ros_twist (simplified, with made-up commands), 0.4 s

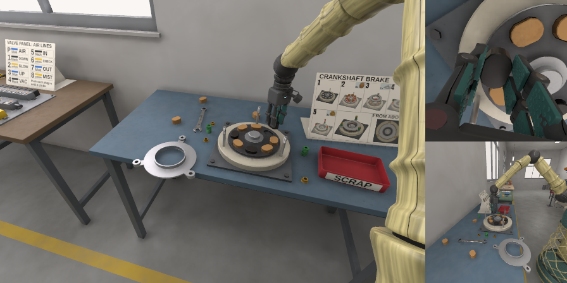R 782 -484 127, 0 -1 -100, -26 97 -1, 32. Base. Camera 133 -24 608, 75 -22 -62, -28 -96 0

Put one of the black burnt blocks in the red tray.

twist: {linear: {x: -0.163, y: -0.153, z: 0.019}, angular: {x: 0.01, y: 0.02, z: 0.38}}
gripper: {position: 0.000}
cmd_vel: {linear: {x: 0.000, y: 0.000}, angular: {z: 0.000}}
